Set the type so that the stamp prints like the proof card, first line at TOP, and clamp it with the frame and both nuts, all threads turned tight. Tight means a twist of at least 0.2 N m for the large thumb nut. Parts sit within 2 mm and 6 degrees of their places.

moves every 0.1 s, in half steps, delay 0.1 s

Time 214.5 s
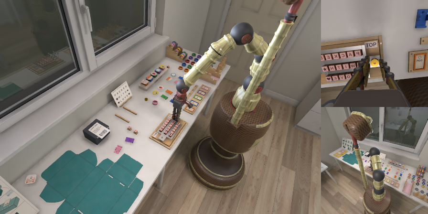C546 R547751478500600500552500585029e612601487

R501496501499386499500
R500496500499388501500
R501496499499388501500
R504496499500386500500
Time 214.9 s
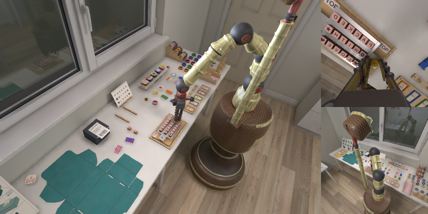C546 R547751478500600500475500597029e612600487

R503498500500386500500
R500496500500388500500
R501496501500388500500
R503496500499386499500
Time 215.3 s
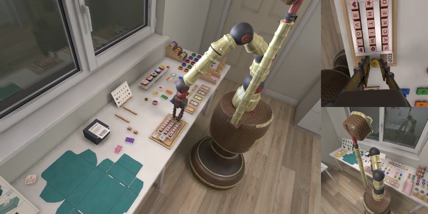C546 R547751478500600500408500540029e612600487

R503498500499386499500
R501496499499388501500
R501496499499388501500
R503496500500386500500
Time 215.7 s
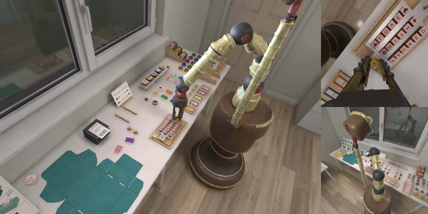C546 R547751478500600500404500471029e611600487

R503496500500386500500
R503496500500410500500
R503496500500454500500
hold
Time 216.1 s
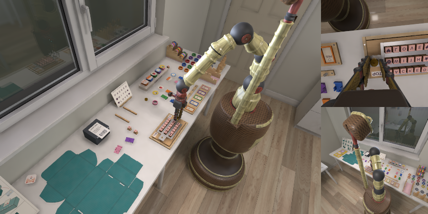C546 R547751478500600500445500416029e612600487

hold
R503498500499500501488
hold
R503496500
